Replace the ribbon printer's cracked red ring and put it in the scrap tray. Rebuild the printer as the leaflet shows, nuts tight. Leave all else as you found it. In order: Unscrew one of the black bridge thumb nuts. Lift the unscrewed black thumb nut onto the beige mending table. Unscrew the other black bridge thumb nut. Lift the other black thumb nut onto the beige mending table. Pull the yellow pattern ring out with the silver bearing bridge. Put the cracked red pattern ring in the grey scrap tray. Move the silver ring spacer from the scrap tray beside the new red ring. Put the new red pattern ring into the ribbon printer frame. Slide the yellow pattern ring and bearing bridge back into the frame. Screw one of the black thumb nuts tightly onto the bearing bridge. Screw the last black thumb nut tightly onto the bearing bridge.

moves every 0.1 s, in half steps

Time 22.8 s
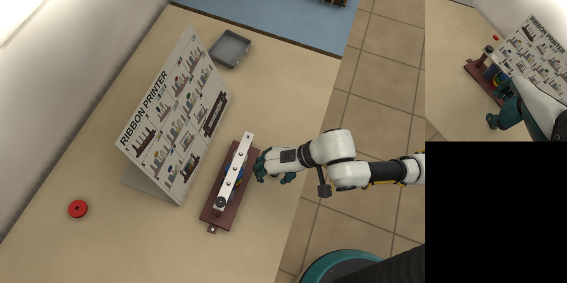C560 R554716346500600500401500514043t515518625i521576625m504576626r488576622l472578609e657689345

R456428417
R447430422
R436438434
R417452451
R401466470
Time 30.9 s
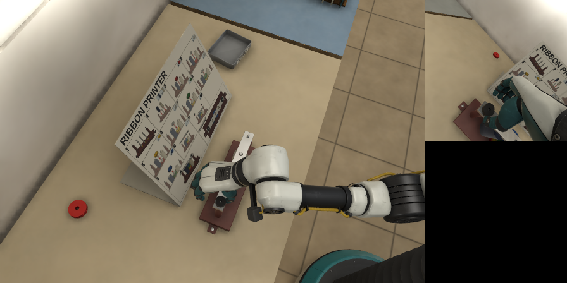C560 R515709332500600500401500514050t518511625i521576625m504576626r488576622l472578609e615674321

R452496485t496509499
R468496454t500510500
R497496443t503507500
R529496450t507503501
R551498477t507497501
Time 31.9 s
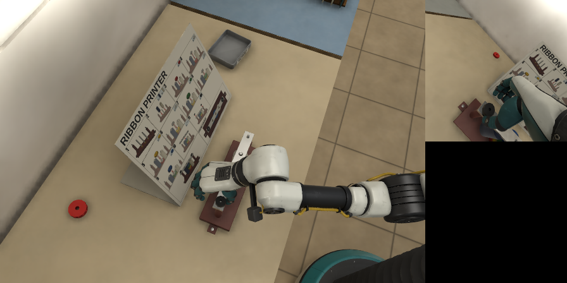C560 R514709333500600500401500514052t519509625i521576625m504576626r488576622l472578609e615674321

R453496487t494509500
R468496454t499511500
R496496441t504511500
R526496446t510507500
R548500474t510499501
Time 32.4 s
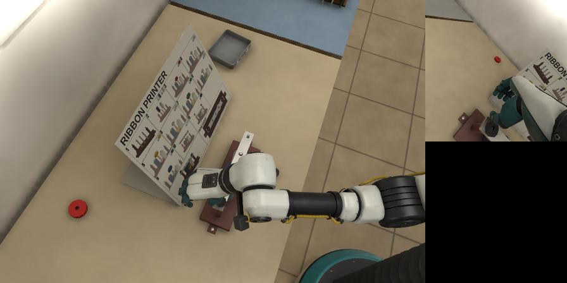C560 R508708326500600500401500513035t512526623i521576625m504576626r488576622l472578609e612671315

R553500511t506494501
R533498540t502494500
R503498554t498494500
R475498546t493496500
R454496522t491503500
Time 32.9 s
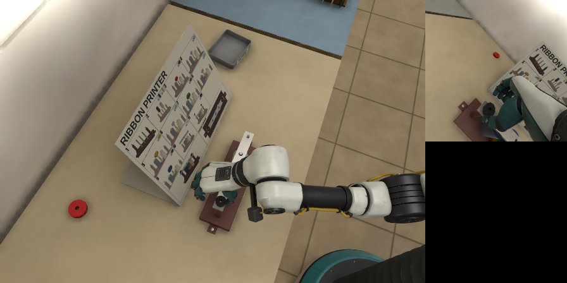C560 R514709333500600500401500514052t519509625i521576625m504576626r488576622l472578609e616675321

R450494486t493509500
R463492458t494518499
R487492446t500524499
R518494446t512519500
R543500465t516508501
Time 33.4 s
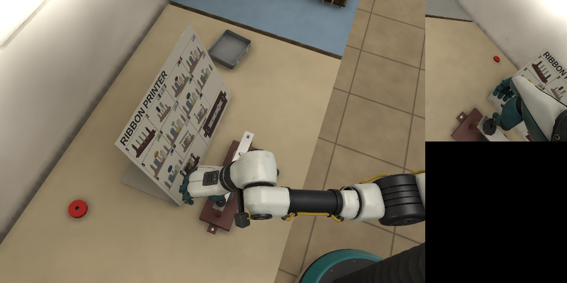C560 R508708329500600500401499513036t502525622i521576625m504576626r488576622l472578609e612671316

R554502503t514497502
R549498525t507493502
R538494521t502492502
R525494508t497493501
Rt496494501
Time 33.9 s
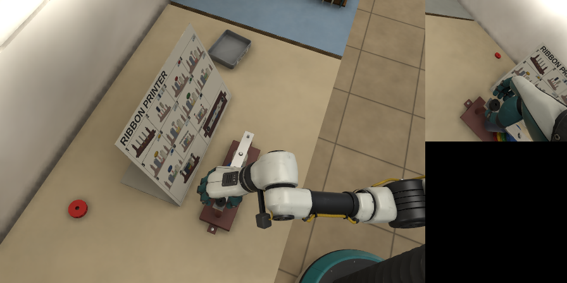C560 R519708329500600500401500514039t520522624i521576625m504576626r488576622l472578609e620679318

Rt495496500
hold
hold
R493498501
R481500508
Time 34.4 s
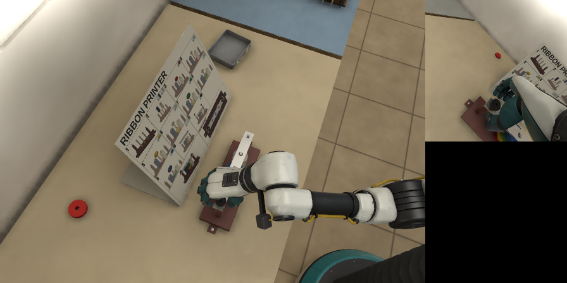C560 R518709329500600500401500514043t516518624i521576625m504576626r488576622l472578609e620678318

R473500524
R472496535
R462496526t500504500
R453496499t501505500
R465496466t502505500
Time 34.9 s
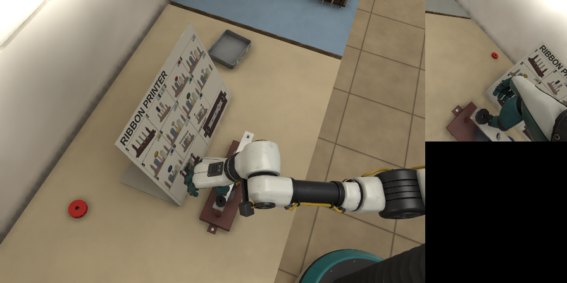C560 R511709335500600500401500514045t513516624i521576625m504576626r488576622l472578609e612671320

R487496446t503503500
R518498446
R542498466t503497500
R551498500t500497500
R543496527
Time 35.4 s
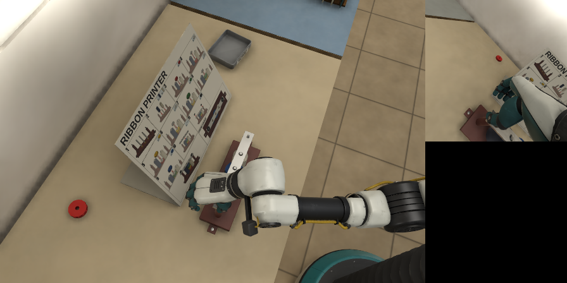C560 R513709326500600500401500514042t517519624i521576625m504576626r488576622l472578609e616675316

R515496547
R486496550t497500500
R461496529
R450496499t500505500
R462496466t501505500
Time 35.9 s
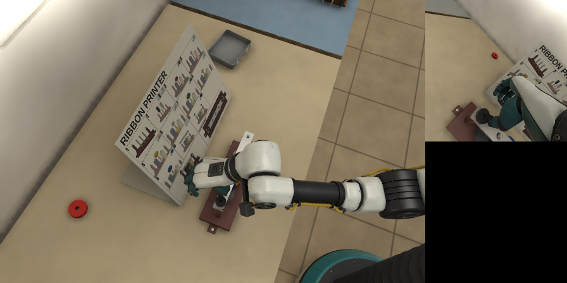C560 R509709334500600500401500514046t512515624i521576625m504576626r488576622l472578609e612671320

R486496447
R517498448t503501500
R542498466t503498500
R550496501t501498500
R546496525t500497500
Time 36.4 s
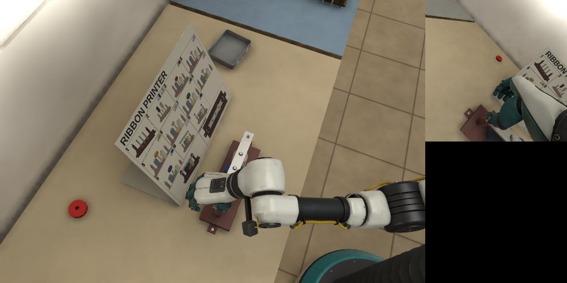C560 R513709326500600500401500514041t516520624i521576625m504576626r488576622l472578609e615675315

R537494524
R530494509
R519494498t499500500
hold
hold
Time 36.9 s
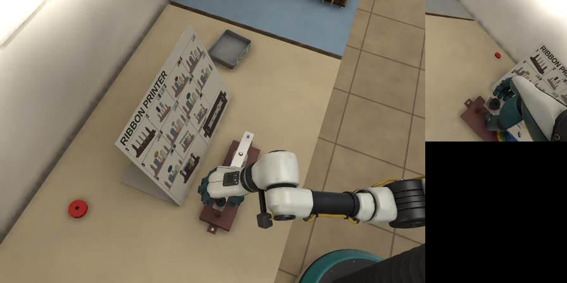C560 R519708329500600500401500514044t515517624i521576625m504576626r488576622l472578609e620679318

hold
R502496499
Rt500505500i500495500m500494499r500495500l500495500
hold
Rt500505500i500495500m500495500r500494500l500495500
Rt500504500i500495500m500495500r500494500l500495500
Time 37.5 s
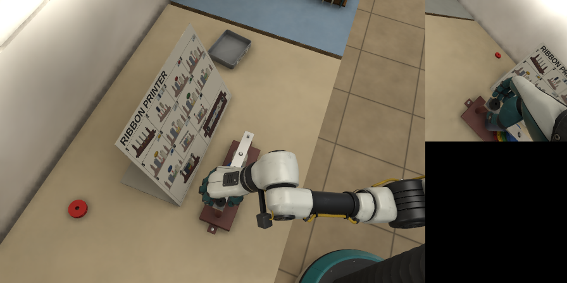C560 R519708329500600500401500514034t515522624i521571625m504571625r488571622l472573609e620679318

Rt500504500i500495500r500494500l500495500
Rt500504500i500495500m500495500r500494500l500495500
Rt500504500i500495500m500495500r500494500l500495500
Rt500504500i500495500m500495500r500494500l501495500
Rt500505500i499500500m500495500r500494500l501494500
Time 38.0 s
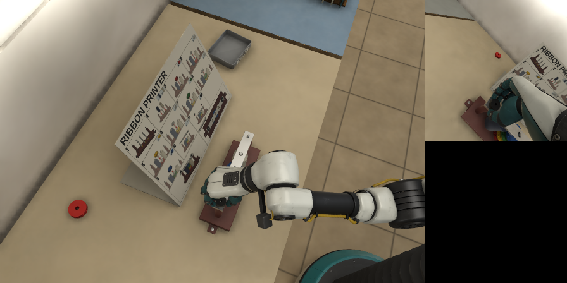C560 R519708329500600500401500514023t515527625i521565626m504564626r488562622l472565609e620679318

Rt500505499i499497499m500499499r500498500
Rt501513496i499493497m500498498
Rt501518494i500490497m500496498
R503488497t501514496i500492498
R504474499t501514496i500490497m500495498r500499500l500499500
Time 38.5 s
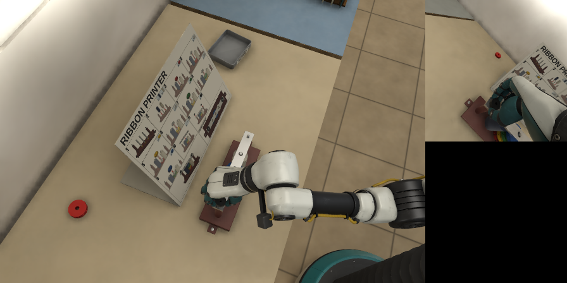C560 R519708329500600500401500514020t515530624i521565625m504564625r488559622l473561609e620679318

R523468497i499489497m500494498
R557476495
R589492492t501515496
R609498492t501517495i500488497m501494498
R608518490t501519494i500487496
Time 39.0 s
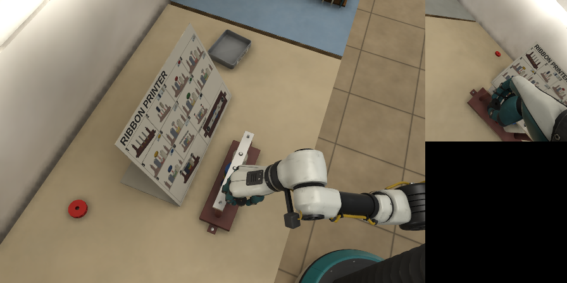C560 R534704328499600500401499514020t515529624i521565625m503564625r488558622l473560609e632686319

R592548493
R562580494
R532602498
R509606498
R502598499
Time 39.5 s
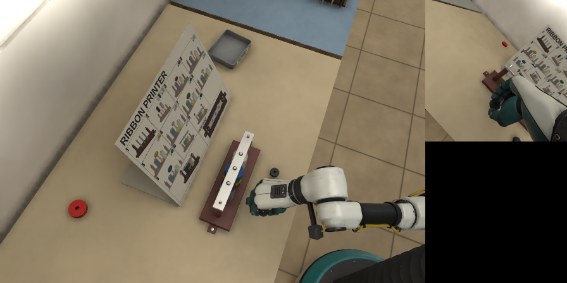C560 R548724327500600500401500514019t515529624i522564625m504564625r488558622l473560609e650693319

R500576497500500500500
R503552497
R502530499
hold
hold
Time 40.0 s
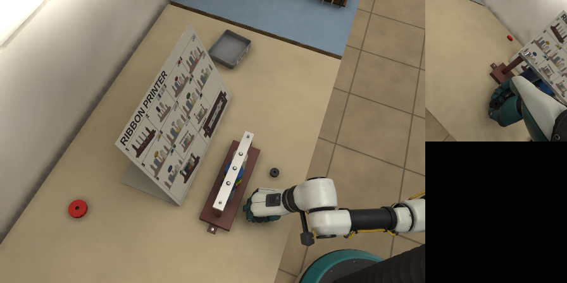C560 R548737327500600500401500514019t515529624i522564625m504564625r488558622l473560609e652694318

hold
Rt502515495i499491497m500495498
Rt501505499i500497499m500498499
Rt500499500i500501500m500501500r500501500l500501500
R502498499t500497500i500503500m500503500r500504500l500504500
R502480499t500495500i500505500m500505500r500506500l500506500
R502456499t500483500i500517500m500518500r500519500l499517501
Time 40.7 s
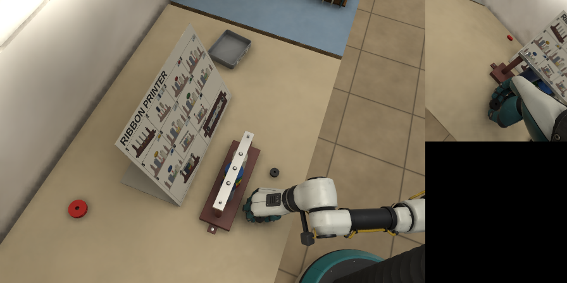C560 R548737327500600500401500514024t515527624i522566625m504566625r488561622l473563609e652694319

R499426508500504500500t500480500i499520500m500520500r500525500l499524500
R499410518500510500500t500485500i499514500
R499400527500514500500t500494500m500506500l501509499
R496398534500516500500m500501500l501503499
R482404545500514500500
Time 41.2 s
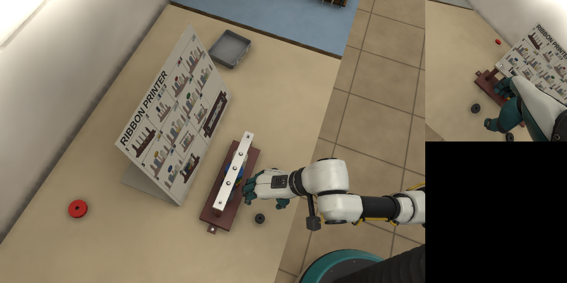C560 R548717331500600500402500521063t515507624i521586625m504586625r488587622l472587609e647692323

R468418556502512499500l500501500
R446446564502508499500
R432476568
R429504565500502500500
R437524556
